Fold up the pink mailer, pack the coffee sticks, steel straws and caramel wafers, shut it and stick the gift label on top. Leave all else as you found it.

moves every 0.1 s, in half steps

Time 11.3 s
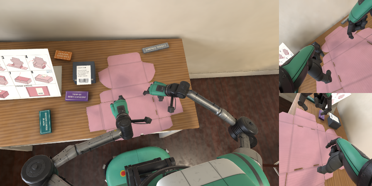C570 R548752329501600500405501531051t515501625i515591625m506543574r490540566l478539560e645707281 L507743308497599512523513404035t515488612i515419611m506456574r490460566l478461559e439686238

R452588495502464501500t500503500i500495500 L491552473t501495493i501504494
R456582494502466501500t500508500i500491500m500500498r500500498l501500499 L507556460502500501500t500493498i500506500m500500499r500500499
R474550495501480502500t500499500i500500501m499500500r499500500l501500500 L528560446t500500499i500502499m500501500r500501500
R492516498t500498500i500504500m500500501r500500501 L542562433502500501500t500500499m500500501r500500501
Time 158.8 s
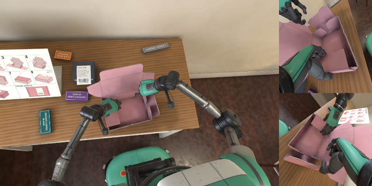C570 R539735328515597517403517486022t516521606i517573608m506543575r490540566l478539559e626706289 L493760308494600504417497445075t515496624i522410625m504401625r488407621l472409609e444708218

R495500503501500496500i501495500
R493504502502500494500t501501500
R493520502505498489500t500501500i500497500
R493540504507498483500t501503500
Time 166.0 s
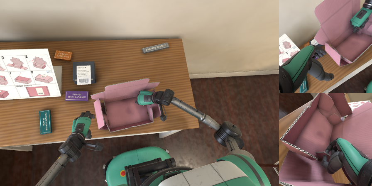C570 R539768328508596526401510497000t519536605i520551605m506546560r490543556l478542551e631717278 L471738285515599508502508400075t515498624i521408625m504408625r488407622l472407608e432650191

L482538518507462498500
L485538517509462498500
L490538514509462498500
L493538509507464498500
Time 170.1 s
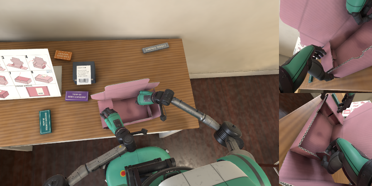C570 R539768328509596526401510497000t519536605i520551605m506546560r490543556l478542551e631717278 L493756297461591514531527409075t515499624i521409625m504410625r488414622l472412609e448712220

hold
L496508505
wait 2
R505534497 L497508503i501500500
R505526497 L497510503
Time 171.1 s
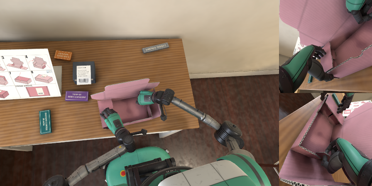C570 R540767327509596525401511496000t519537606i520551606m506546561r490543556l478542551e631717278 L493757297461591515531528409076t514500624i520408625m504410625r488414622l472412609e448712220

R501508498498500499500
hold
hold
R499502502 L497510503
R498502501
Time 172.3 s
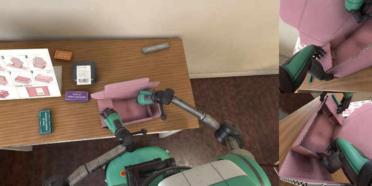C570 R540767328509596525401510496000t519538606i519552607m506546562r490543556l478542551e631717278 L493757297461591516531529409076t514499624i520406625m504410625r488414622l472413609e448712220

Lt501497500
Lt501498500
R499500504 Li501503501
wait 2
Lt501499500
hold
L496512499
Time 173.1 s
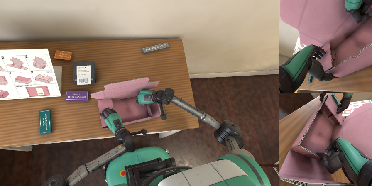C570 R540767328509596525401510496000t519538606i519552607m506546562r490543556l478542551e631717278 L493757297461591516530529409076t515499624i519406625m504410625r488414622l472413609e448712220

L496514499
L496516501
L496518501
hold
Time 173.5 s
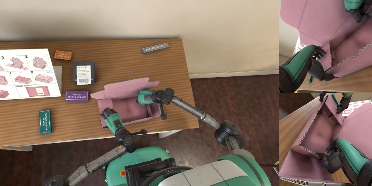C570 R540767328509596525401510496000t519538606i519552607m506546562r490543556l478542551e631717278 L493758297460590517530530410077t515499624i519405625m503409625r488414622l472413609e448712219

hold
L496516501490502499500
L492512500480510496500m501500500r500499500l500498500
L487508501470518496500t500501500i502502500m501498500r500495500l500495499
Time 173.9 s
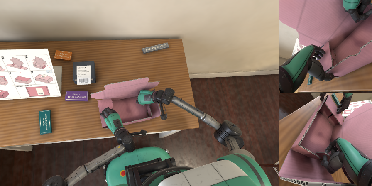C570 R540767328509596525401510496000t519538606i519552607m506546562r490543556l478542551e631717278 L492757297462591513526525407077t515499624i518404625m504409625r488413622l472411609e447711219

L485506500466522495500t500502500i502501500m501497500r500492500l500493498
L485504500464524494500i502502501l500494498
L485504500464524496500t500502500i503501501m500497500r500495500l500496498
L485504502464524496500i503503501
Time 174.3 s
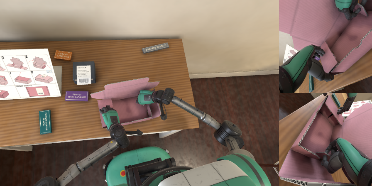C570 R540767328509596525401510496000t519538606i519552607m506546562r490543556l478542551e631717278 L490755297464593501509505401081t515501624i517403624m504406625r488405622l472405607e443705219

L483506501464526494500t500502500i506502501m500498500r500498500l500498499
L484508500469528493500i506502502
L484512500471530492500i507502502
L484514500474530490500i507503502
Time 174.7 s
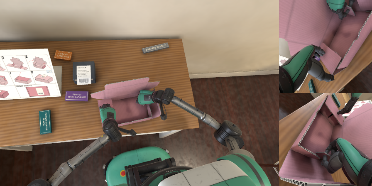C570 R540767328509596525401510496000t519538606i519552607m506546562r490543556l478542551e631717278 L487752298468595494488490401083t515503624i517403625m504405625r488404622l473405607e438698218

L483516501476532491500
L485518502478534490500t500499500i507504501m500501500r500501500l500499500
L485520502480536490500i507504501
L485522500484536491500t500498500i506503500
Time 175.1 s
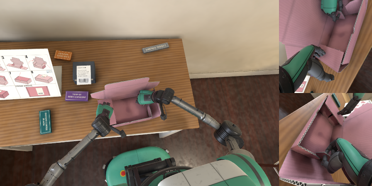C570 R540767328509596525401510496000t519538606i519552607m507546562r490543556l478542551e631717278 L484752300473596494464484408081t515502624i518405625m504405625r488405622l473404607e435692216

L488524499486536490500i503502500r500501500
L487524501486536490500t500498500i504502500m500502500r500502500l500501500
L489524501488538490500
L489526501490538491500t500498500i505503501m500502500r500502500l500499500
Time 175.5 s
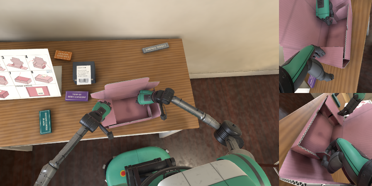C570 R540767328509596525401510496000t519538606i519552607m507546562r490543556l478542551e631717278 L482752302480598499440487421078t515500624i517407624m504407625r488406622l473405607e433688213

L491526502493536490500l500503501
L491526502493536490500t500498500i505503501r500502500l500502501
L493528502493536490500m500501500
L493528502494534490500i505503501m500501501
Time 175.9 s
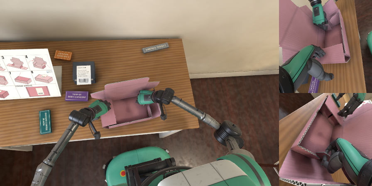C570 R540767328509596525401510496000t519538606i519552607m507546562r490543556l478542551e631717278 L480753304491600504422495438074t515498624i517408625m504410624r488408622l473407608e433688213

L496526499493524496500i506503501l500501500
Li506503501
hold
Li505504501m501497501l500501501
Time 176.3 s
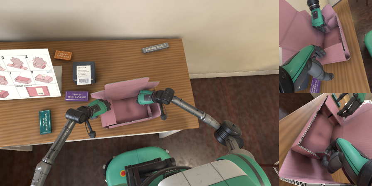C570 R540767328509596525401510496000t519538606i519552607m507546562r490543556l478542551e631717278 L480754305494600504418498443073t515498624i520408625m504412624r488408622l473408608e434689214

Rt501514491i503487490 Li505504501m501496502
Rt500505497i501495497 L500522492
Rt500499500i500501500m500500501 Li504505501m500495502l500499500
Rt500498500m500500501
Rt500498500i500502500m500500499 Li503506501m500494502
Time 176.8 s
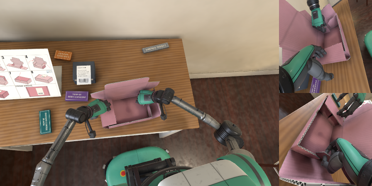C570 R540767328509596525401510496000t519536606i519552607m507546562r490543556l478542551e631717278 L480753305494600504418497443073t515498624i523408625m504411625r488408622l473408608e434689215

Rt500498500i500503500m500500499 Li502506501
Rt500495500i499507500m500499501r500499501l500499501 Lm501493502
Rt499494500i498509500m500499506r500499502l500500503 Li501506501
Ri499507501r500500505l501498505 Li500506501m501492502
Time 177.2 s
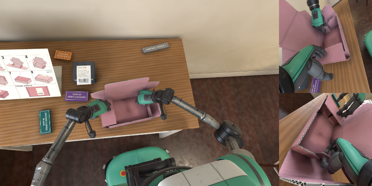C570 R540767328509596525401511496006t519531606i518559607m507545564r490542557l478541552e631717278 L480753305494600504418497443073t515498624i523408626m504411625r488408622l473408608e434689215

Rm500500506r500499504l500499503 L500522492
Rm500500506r500499507l501498505 Li499507500m501491501
hold
Rm500499504r500499504l501499503 Lm501491501
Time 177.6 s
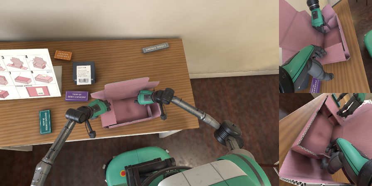C570 R540767328509596525401511496009t518529606i518563608m507544572r490541564l479539558e631717278 L480753304494600504418497443073t515498624i523408626m504411625r488408622l473408608e434689214

Rr500500502l500500502 Li499507500m501491501
Rl500500502 Li499508500m501491501
R498496501t500499500i500502500m500500501r500500501
R498472501 Lm502491501
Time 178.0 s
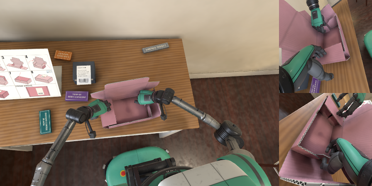C570 R540766328509596525401511496010t518529606i518564608m507543574r490540566l479539560e631717278 L480753304494600504418497444073t515498624i522409625m503409625r488408622l473408608e434689214

R498444499499500498500t499498500i499502500 Li499508501
R498420493496498491500 L500522494495502505500m502491502
R497410489496496486500t499497500i499503500
R501412488492494492500t500499500l500500499
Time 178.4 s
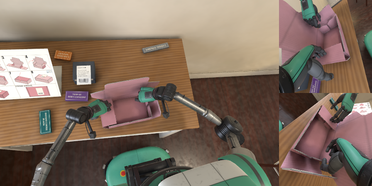C570 R540749326514596523401516494014t517526606i517566608m507544574r490540566l479539560e630712283 L480753304494600505417498444074t515498624i521409625m505407626r488408622l473408608e434689214

R508420488486494498500t500498500i500503500 Lm501495501
R518434488484492506500t500498500i500503500
R527448491484492514500
R538468496483492516500t499496500i499504500 Lm500496501
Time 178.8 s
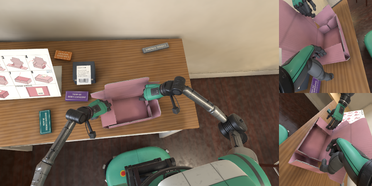C570 R544735323507599513401508487017t517524606i517570608m507544574r490540566l478539559e633709285 L480753304494600505417498444074t515498624i521410626m505407626r488408622l473408608e434689214

R546484498485494517500t500498500
R554496499487496515500t499495500i499505499 Lm500497501
R558502500490496514500t500498500i500502499 Li500506500
R558502500492494514500t499494501i499505500 Lm500497501
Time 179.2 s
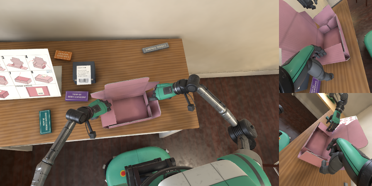C570 R556734322495600506401496483024t516520606i516574607m507544574r490540566l478539559e644708279 L480753304494600505417498444074t515498624i521410625m504407625r488408622l473408608e434689214

R558502500490494512500t500498500i500502500 Lm500498501
R558502500490496512500t499494503i499506503
R558504500490496512500t500498500i500502500 Lm500498501
R558504500490496514500t499494505i499506506
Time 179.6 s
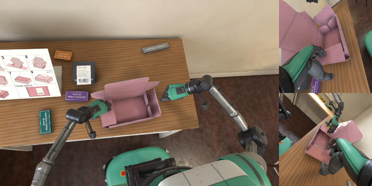C570 R568734320485599499403485481031t516515608i516579609m507544574r490540566l478539559e654707272 L480754304494600505417498444074t515498624i521410625m504407625r488408622l473408608e434689214

R554504501492496512500 Li500505501m500499501
R533502501496498507500t499497504
Rt500499502
Li501504501
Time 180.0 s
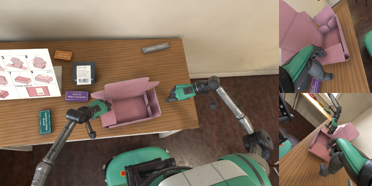C570 R574734320479598497404479480037t515511613i515583614m507544574r490540566l478539559e659705268 L480753304494600504417498444074t515498624i520410626m504407625r488408622l473408608e434689214

Lm501500501
R497502503498500499500 Li501504500
hold
Rt500499501i500501502m500500501 Lm500501500
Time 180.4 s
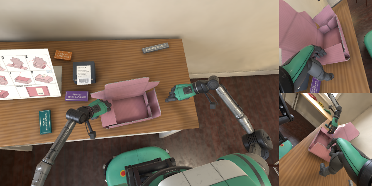C570 R574735320480598496404479480037t515511613i515583614m507544574r490540566l478539559e658705268 L480753304494600505417498444074t515498624i521410625m504408625r488408622l473408608e434689214

Rt501495506i501506507m499501512r500499505l501500501
Rt501487510i503514510m498512532r499501525l501498514 Li501503500m500501500
Rt499481509i504519508m498541547r497527550l499510538 Li501503501m500502501
Rt498484504i505515503m498554538r497556550l494542547
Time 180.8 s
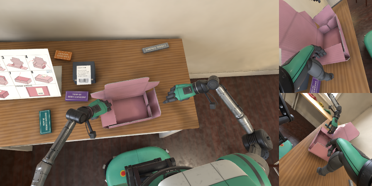C570 R574735320480598496404479480074t515495624i518602625m504566617r489550606l479540587e658705268 L480754304494600504417498444074t515498624i521410625m504407625r488408622l473408608e434689214

Rt501490501m499545518r499557530l492562529 Li501503501
Rt500495499m500528503r500538506l494552507 Lm500503501
Rm500513500r500518498l499526495
Rr500511498l500509496 Li501502500
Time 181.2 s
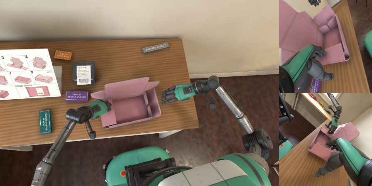C570 R574735320480598496404479480096t515488623i521605624m504605626r488602622l472600605e658705268 L480753304494600504417498444073t515498624i521410625m504408625r488408622l473408608e434689214

R500504500t500502501i500498501m500500499r500504499l500504498 Lm500504500
R503510497499500502500t500502501
R505514495499498504500t500505501i500496501m500496499r500496500l500501500 Li502501501
R507516496499498504500t500505501m500498500 Lm500504501
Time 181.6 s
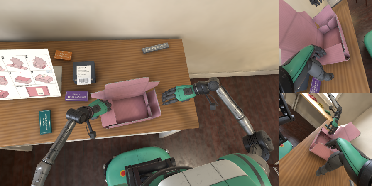C570 R575737319478597495405477479096t515492624i521602625m504603625r488603622l472602604e659706267 L480754304494600504417498444073t515498624i521410625m504408625r488408622l473408608e434689214

R507518496499500504500t500516503i500491502m500494501r500496500l500497502
R505516495499500504500t500503500i500498500m500499500r500497500
R505516495499500504500t500510501i500495501m500496500r500495500l500496502 Lm500504500
R507516498499498504500t500495499i500502499m500498500r500498500l500499501 Li502501500
